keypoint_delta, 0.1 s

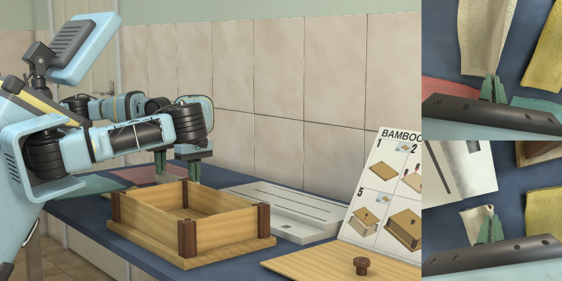R -59 442 1842, 1 100 0, -82 1 -58, 5. L -175 443 2004, 0 100 0, -81 0 -59, 4. Base. Camera 503, 0 17 99, 100 2 0

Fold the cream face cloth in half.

R481521487495500497502500502 L483521488501500502494500496 B500500500
